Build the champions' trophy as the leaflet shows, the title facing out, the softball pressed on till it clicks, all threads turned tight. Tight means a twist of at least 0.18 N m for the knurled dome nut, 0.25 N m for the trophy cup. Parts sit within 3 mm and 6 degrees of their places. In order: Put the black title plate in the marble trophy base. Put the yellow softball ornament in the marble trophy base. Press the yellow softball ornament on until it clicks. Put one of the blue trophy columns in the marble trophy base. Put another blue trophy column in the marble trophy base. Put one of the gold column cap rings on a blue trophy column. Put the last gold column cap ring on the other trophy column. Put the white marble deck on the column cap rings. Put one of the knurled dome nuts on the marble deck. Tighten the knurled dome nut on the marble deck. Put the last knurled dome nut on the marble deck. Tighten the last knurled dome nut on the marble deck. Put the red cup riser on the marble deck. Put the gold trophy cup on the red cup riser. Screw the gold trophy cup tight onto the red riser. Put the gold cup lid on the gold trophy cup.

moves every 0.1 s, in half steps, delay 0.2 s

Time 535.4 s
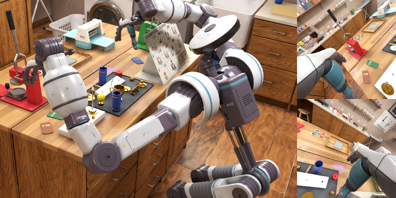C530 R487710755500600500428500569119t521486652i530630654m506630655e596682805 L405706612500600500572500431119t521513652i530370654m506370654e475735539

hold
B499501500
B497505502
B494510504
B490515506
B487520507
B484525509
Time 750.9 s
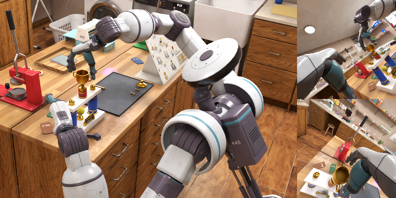C530 R442702641500600500415499553096t520500653i534616655m509617654e543664709 L429713568463566565533575443119t521514652i530370654m506370654e494796477

R432502485
R432500507t503500500
R439500527
R450500545
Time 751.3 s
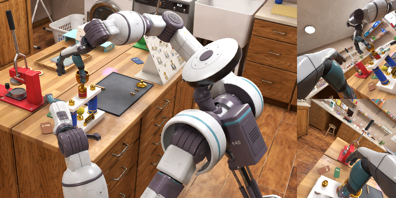C530 R430702635501600500415500553098t520498653i534616655m509617654e534665700 L429713568463566565533575443119t521514652i530370654m506370654e494796476

R464502559t501502500e502514512
R483502568t500503500e516508525
R505500570e529506537
R526498565e539506547
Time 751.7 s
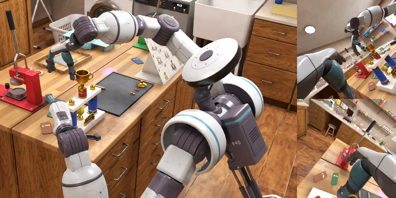C530 R420702644501600500415500553098t523498653i534616655m509617654e534668702 L429713568463566565533575443119t521514652i530370654m506370654e494796477

R544498554t498502501e547504550
R557500537e551502549
R566500517t497501500e550498542
R556500503
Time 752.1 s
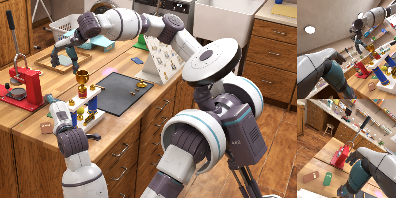C530 R426702657499600500415499553096t523500654i534616655m509617654e543668712 L429713568463566565533575443119t521514652i530370654m506370654e494796477

R531498499t498498499
hold
R498502500t499497500
hold
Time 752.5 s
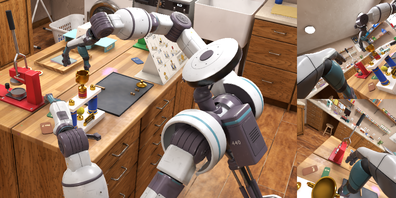C530 R436702658499600500415499553094t521502653i534616655m509617654e548668716 L429713568463566565533575443119t521514652i530370654m506370654e494796477

Rt500498500
R504500499
R523500483
R542500466
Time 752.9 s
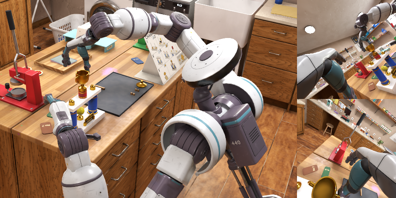C530 R435702658500600500415500553096t521500654i534616655m509617654e548668716 L429713568463566565533575443119t521514652i530370654m506370654e494796477

R542498450t501498499e505484495
R530498438e493480483
R507498430e475482468
R487500431t501498500e462488460
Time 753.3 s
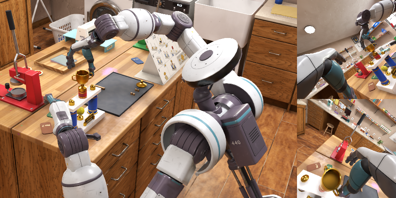C530 R443702651499600500415499553096t521500653i534616655m509617654e549665715 L429713568463566565533575443119t521514652i530370654m506370654e494796477

R465500440e455492454
R451500452e453496452
R440502472e454504456
R433502489t502501501e460506461
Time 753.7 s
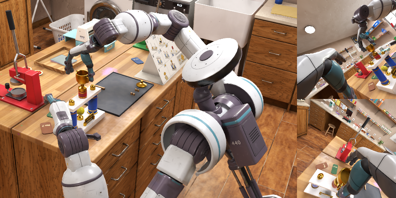C530 R439702637500600500415500553098t520498653i534616655m509617654e540664706 L429713568463566565533575443119t521514652i530370654m506370654e494796476

R433502514e470508473
R438500533t502502501e478512484
R453500551t502503500e493514503
R470500562e507512517
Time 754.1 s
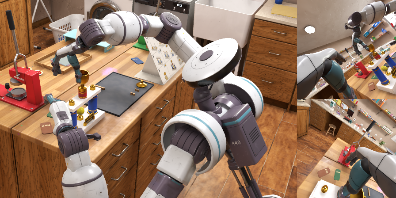C530 R425702637501600500415500553099t521497653i534616655m509617654e533665699 L429713567463566565533575443119t521514652i530370654m506370654e494796477

R493502570t500503500
R511500571t499503500
R533500560t498502500
R549498548e549504550
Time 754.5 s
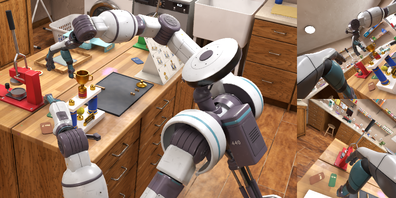C530 R420703649500600500415500553097t524499653i534616655m509617654e536668705 L429713568463566565533575443119t521514652i530370654m506370654e494796477

R562500530t497501500e550496544
R567500513t497500500e549492538
R567500488e536492526
R562500469t498498500e526490514
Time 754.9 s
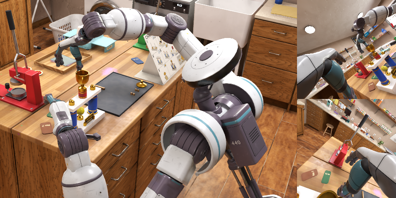C530 R431703658499600500415499553094t522502653i534616655m509617654e546668715 L429713568463566565533575443119t521514652i530370654m506370654e494796477

R546500451e509486497
R532500440t499497500e492484485
R511500431e474484470
R491500430t501498500e464488462
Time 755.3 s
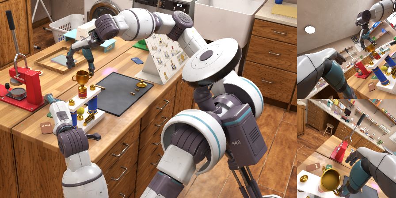C530 R443703651499600500415499553095t520501653i534616655m509617654e549666715 L429713568463566565533575443119t521514652i530370654m506370654e494796477

R469500438t502498500e455492454
R451500450e453494452
R440500468t503499500e455500454
R433500485e460506461
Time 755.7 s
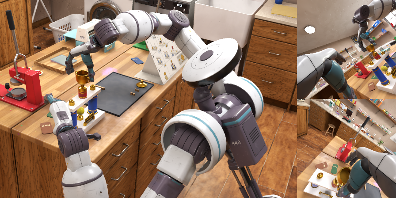C530 R440702638500600500415500553097t519499653i534616655m509617654e540663706 L429713568463566565533575443119t521514652i530370654m506370654e494796477

R434502510e468510473
R437502528t502502500e478512484
R450502547e490514498
R466500561t501503500e504516515
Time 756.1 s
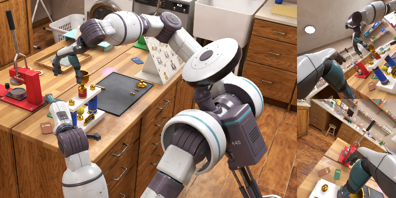C530 R426703636501600500415500553099t522497653i534616655m509617654e533665699 L429713567463566565533575443119t521514652i530370654m506370654e494796477

R487500569t500503500e518512529
R507500570e528510539
R528500563t499502500e539506547
R546498554t498501500e547504550
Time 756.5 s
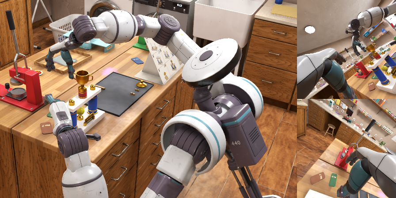C530 R420703649500600500415500553096t523500653i534616655m509617654e536668704 L429713568463566565533575443119t521514652i530370654m506370654e494796477

R559498534e549500546
R567500515t497500500e546498540
R568498493e540492529
R563498474e528490517
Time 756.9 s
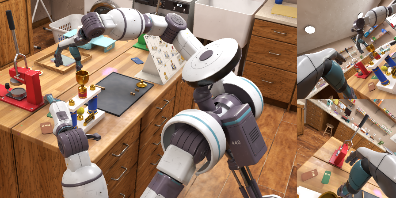C530 R430703658499600500415499553095t523502653i534616655m509617654e546668714 L429713568463566565533575443119t521514652i530370654m506370654e494796477

R550502453t499498500e510486500
R536502441t499497500
R516500438
R501500441t500497499
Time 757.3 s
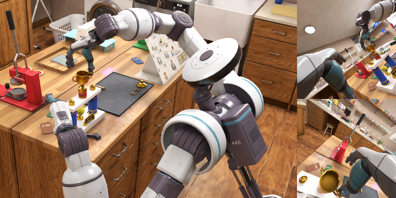C530 R442703652499600500415499553095t520502653i534616655m509617654e549666715 L429713568463566565533575443119t521514652i530370654m506370654e494796477

R491500454
R487500468498498498500t501500500m500499500
R489498478500486500500t502505501i500497500m500495500
R495498483500474500500t502509501i500493500m500492500e503506507
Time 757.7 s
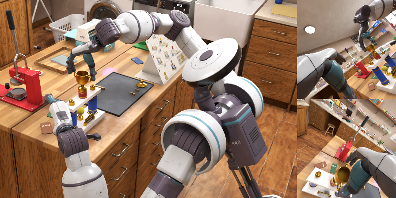C530 R443703641500600500415500553097t519499653i534616655m509617654e544664710 L429713568463566565533575443119t521514652i530370654m506370654e494796477

R500498486500466500500t502511500i500490500m500490500
R500498488500466500500t501511500i500490500m500489500
R501500492498466500500t501510500i500490500m500489500
R501500494498464500500t500509500i500491500m500495500
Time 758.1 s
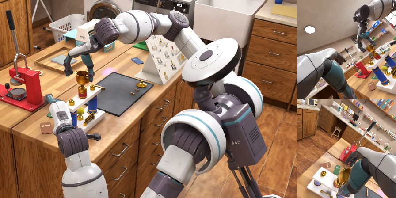C530 R442702637500600501406500535079t521508653i534608655m509607654e545667712 L429713568463566565533575443119t521514652i530370654m506370654e494796477

R505500497498464500500t501503500i500496500m500496500
R506498499498466500500t500500499m500499500
R506498501500466500500t500510499i499496499m500494499e511526522
R506498503500464500500t501524497i499488498m499487497
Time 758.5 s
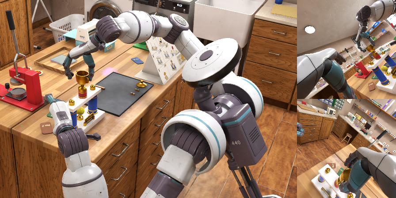C530 R442702636500600500400500510063t522515653i534599655m509599655e546673717 L429713568463566565533575443119t521514652i530370654m506370654e494796477

R505500507498464500500t502529496i499485498m499485497
R502500511498466500500t498498500i501504500m500504501e509528520
R500500514498466500500t496494500i501510501m501505501
R499500516500464500500t494492500i501511501m501505501
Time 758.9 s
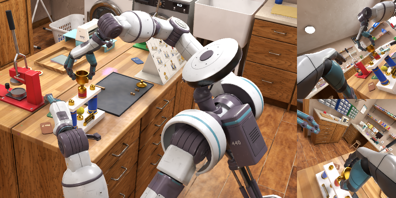C530 R444702636500600500401500484046t525525653i533587653m508594654e548679721 L429713567463566565533575443119t521514652i530370654m506370654e494796477

R497500518500464500500t495497500i500503500m500502500
R496500514498466498500
R500500502498466498500t501501500m500499500
R505500495500466500500t502503500i500499500m500499500
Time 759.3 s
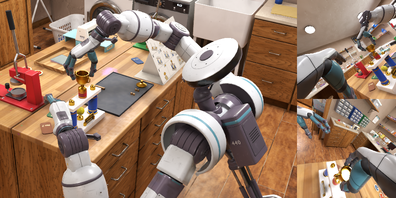C530 R444701639499600500409499459061t520517653i534598654m509598654e547685723 L429713568463566565533575443119t521514652i530370654m506370654e494796477

R507498493500476500500t502507500i500496500m500495500e496508499
Rt501509500i500492500m500492500e498496498
Rt500505500i500491500m500495500
Ri499499500m500498499
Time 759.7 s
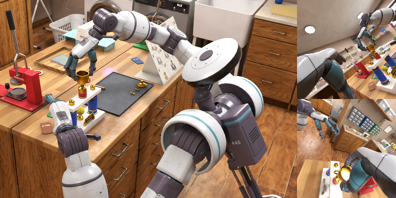C530 R445701639499600500419500442054t521521653i534595654m509595654e546688723 L429713568463566565533575443119t521514652i530370654m506370654e494796477

R502502500500502500500t501517497i499494499m500492497
Rt503530493i498488498m499486496
Rt503534491i498484497m499484495
R500500500t504535491i498482497m499481495
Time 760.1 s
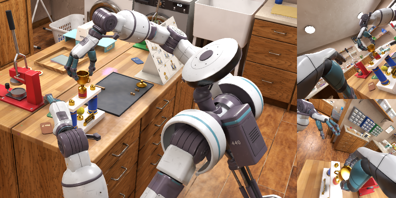C530 R445701639500600500418500442050t521523653i534594654m509594654e546688723 L429713568463566565533575443119t521514652i530370654m506370654e494796477

hold
hold
R500500500500526498500
R500500500500552500500
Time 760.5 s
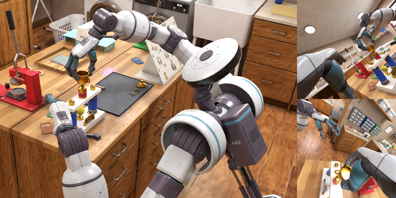C530 R445701639500600500418500442049t521524653i534593655m508593654e546688723 L429713568463566565533575443119t521514652i530370654m506370654e494796477

R500500500500564500500
R500500500500564500500e516442488
R500500500502564500500
R500498500502566500500
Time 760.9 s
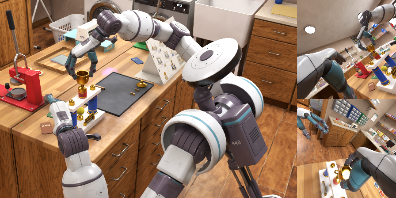C530 R445701639500600499402500480049t522524653i534593655m508592654e549679722 L429713568463566565533575443119t521514652i530370654m506370654e494796477

R500498500500566500500
R500498500500564500500e488444460
R500498500502564500500t501535490
R500498500502564500500
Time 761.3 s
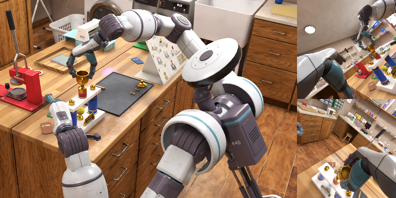C530 R444701639500600499404501527049t522524653i534593655m508592654e548668716 L429713568463566565533575443119t521514652i530370654m506370654e494796477

R500498500502564500500
R500498500502560500500e472460445
R502498502502540498500
R502498502t506535490
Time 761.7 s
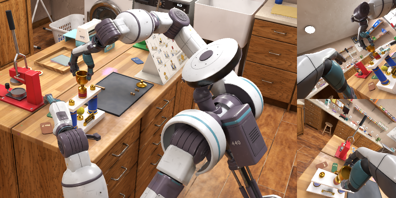C530 R444701638499600499425500566048t518524653i534592655m508593655e543659706 L429713568463566565533575443119t521514652i530370654m506370654e494796476

hold
hold
R502500502500500500500
Rt507536490
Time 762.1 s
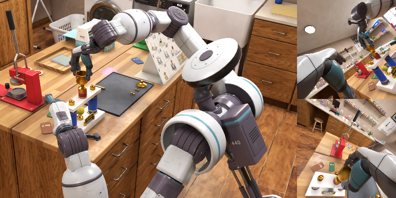C530 R444701638500600500430500571049t518523653i534592655m509593655e542658703 L429713568463566565533575443119t521514652i530370654m506370654e494796477

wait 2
R502498502t505522496i498490498m500489497
Rt501504500i500498500m500498500
Rt500499500i500501500m500501500
R502498502500502500500
Ri499501500m500501500
R502496500t500500499i500501500m500501500
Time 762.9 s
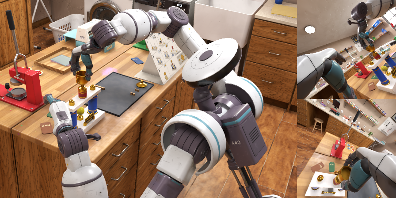C530 R444701639500600500430500571053t519521653i535593655m509594655e542658704 L429713568463566565533575443119t521514652i530370654m506370654e494796477

R502476502t500497500i500504500m500504500
R505454507500498500500t503501501i499499500m500497500
R517448521t503501501i499499500m500493500
R528462539500496500500t502501500i499499500m500489500e536490526
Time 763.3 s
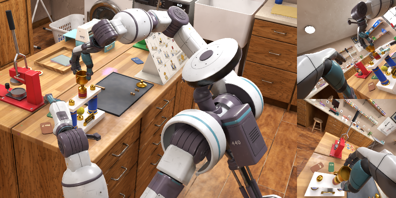C530 R444698639500600500430500571057t519519653i534596655m509597655e543656703 L429713568463566565533575443119t521514652i530370654m506370654e494796477

R541482561498494500500m500489500e555500549
R550498579498492500500m500494500e569514566
R557514588500492500500m500494499e575528575
R559524588500492498500t501513499i500493499m500495498e577536575
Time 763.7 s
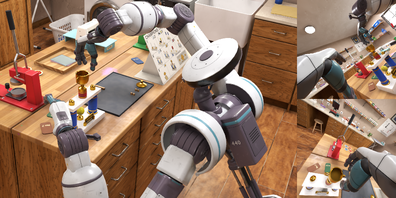C530 R451691648500600500428500569049t521520653i533595655m509584655e554656713 L429713567463566565533575443119t521514652i530370654m506370654e494796477

R559532586500492498500t500502500i500498500m500498500e582538572
R557536586500492498500t500503500i500496500e582544568
R557540584500492500500t499502500i500495500e583546562
R557540584500492500500t500507500i500491500e586546556
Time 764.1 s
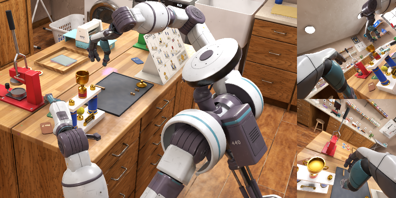C530 R464697667500600500423499564039t522526653i533591655m509580654e571665728 L429713568463566565533575443119t521514652i530370654m506370654e494796477

R557544584500492498500t500510500i500495500e589546551
R556544584498492498500t500504500i500495500
R556544584498494498500t500504500i500496500
R555542586500494500500t500505499i500497499m500496498e594552535
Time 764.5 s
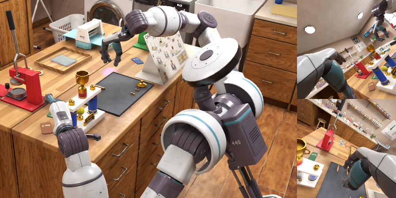C530 R475706685500600501420499560029t522533653i533584655m509580655e590675740 L429713568463566565533575443119t521514652i530370654m506370654e494796477

R557542584500492500500t501518495i499492497m500491496e597548528
R558542582500492500500t500500501i500499500m500501500e596552523
R557544584500492500500t500501500i500499500m500500501e594552517
R556544584500492498500t501508497i500496499m500497499e593546511
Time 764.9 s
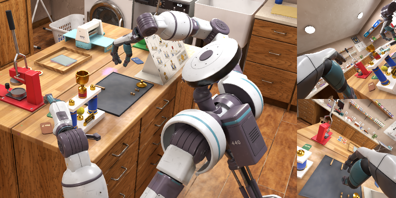C530 R487715703500600500417500555011t522544651i533577653m509574652e610686746 L429713568463566565533575443119t521514652i530370654m506370654e494796477

R556544584500492498500t500496501i501502501m500502501
R556542584500492500500
R556548582500494500500
R554554580500494500500e582542493
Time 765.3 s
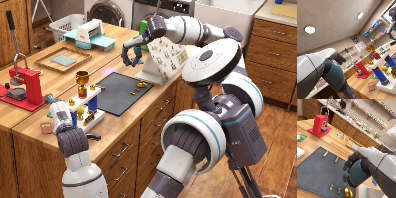C530 R499724720500600500413500550014t522542652i533577654m509576654e630697748 L429713568463566565533575443119t521514652i530370654m506370654e494796477

R548566570500494500500e579538490
R541576561500494500500e567534488
R528580541
R515574523
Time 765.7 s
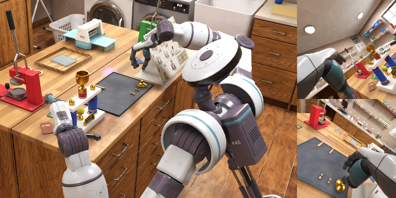C530 R510736736500600500411500546023t522536653i534580655m509579655e646705746 L429713568463566565533575443119t521514652i530370654m506370654e494796477

R505554509
R502534502
R500514498
hold
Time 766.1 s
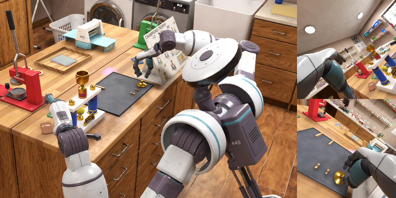C530 R512750741500600500411500545023t522536653i534580655m509579655e650709745 L429713568463566565533575443119t521514652i530370654m506370654e494796477

hold
hold
hold
R500518500500498500500
R500534500
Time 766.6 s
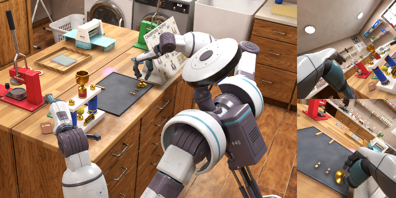C530 R512751741500600500411500545023t522536653i534580655m509579655e650710745 L429713568463566565533575443119t521514652i530370654m506370654e494796477

R500534502
R500524502t500502500i500498500m500498500
R500512500t500506500i500495500m500495500
Ri500495500m500495500
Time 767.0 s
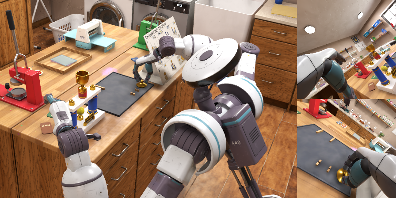C530 R512757741500600500410500544022t522537653i534580655m509579655e650711745 L429713568463566565533575443119t521514652i530370654m506370654e494796477

Rt500505500i500495500m500495500
Rt500504500i500495500m500495500
Rt500504500i500494500m500495500
Rt500504500i500494500m500495500
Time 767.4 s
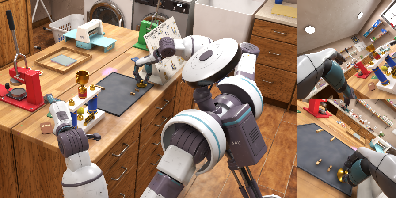C530 R512757741500600500410500544009t522543653i534573655m509572655e650712745 L429713568463566565533575443119t521514652i530370654m506370654e494796477

Rt500505500i500494500m500494500
Rt500503499i499498499m500499499
Rt500507497i499497498m500498498
Rt501512496i498496498m500496497
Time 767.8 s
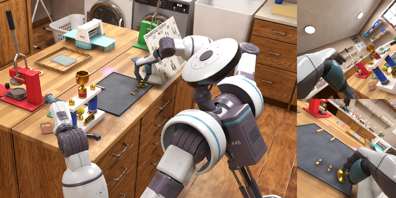C530 R512757741500600500410500544003t522545654i534568655m509568655e650712745 L429713568463566565533575443119t521514652i530370654m506370654e494796477

R500494500t501512496i498495498
R498468498i498494498m499494498
R493438491e487480504
R484416475e473468504
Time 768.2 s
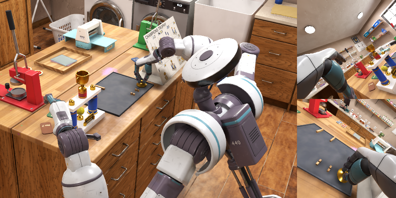C530 R512755741500600500410500544002t522547653i533569655m509569654e650711745 L429713568463566565533575443119t521514652i530370654m506370654e494796477

R472410459e454464509
R462414445e440464511
R455422436e432458509
R451432429e424458508
